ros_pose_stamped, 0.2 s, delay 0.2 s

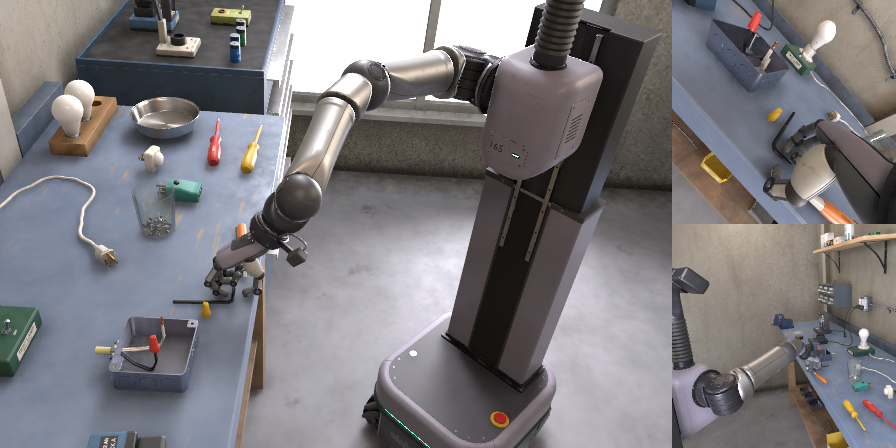R 704 -104 897, 8 9 -99, 76 -65 0, 11, tips 14 23 90, 14 56 91, 5 37 62, -9 34 55. Camera 1137 507 1612, -58 -54 -60, -72 70 7
pose: {position: {x: 0.7040, y: -0.1040, z: 0.8967}, orientation: {x: -0.906, y: -0.419, z: -0.057, w: 0.025}}
gripper: {position: 0.0110}
thumb: {thumb_x: 0.0140, thumb_y: 0.0226, thumb_z: 0.0898}
index: {index_x: 0.0144, index_y: 0.0558, index_z: 0.0910}
middle: {middle_x: 0.0053, middle_y: 0.0366, middle_z: 0.0624}
ring: {ring_x: -0.0087, ring_y: 0.0342, ring_z: 0.0554}

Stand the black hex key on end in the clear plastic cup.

pose: {position: {x: 0.7039, y: -0.1040, z: 0.8958}, orientation: {x: -0.906, y: -0.418, z: -0.055, w: 0.026}}
gripper: {position: 0.0027}
thumb: {thumb_x: 0.0151, thumb_y: 0.0275, thumb_z: 0.0904}
index: {index_x: 0.0157, index_y: 0.0481, index_z: 0.0917}
middle: {middle_x: 0.0053, middle_y: 0.0366, middle_z: 0.0625}
